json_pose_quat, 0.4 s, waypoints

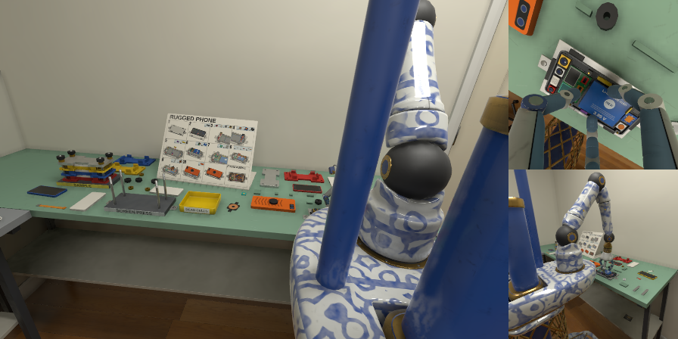R 366 24 38, 1 16 -99, 1 -99 -16, 48, tips 0 -30 145, 30 15 146, -30 15 146. Base. Camera -400 273 504, 92 6 -40, 9 -100 5
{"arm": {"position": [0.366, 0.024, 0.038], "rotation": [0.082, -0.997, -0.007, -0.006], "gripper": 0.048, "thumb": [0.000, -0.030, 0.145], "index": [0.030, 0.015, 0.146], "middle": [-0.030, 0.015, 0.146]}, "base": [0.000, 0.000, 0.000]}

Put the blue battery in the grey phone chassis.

{"arm": {"position": [0.365, 0.025, 0.034], "rotation": [0.082, -0.997, -0.006, -0.002], "gripper": 0.033, "thumb": [0.000, -0.029, 0.145], "index": [0.023, 0.013, 0.145], "middle": [-0.023, 0.014, 0.145]}}
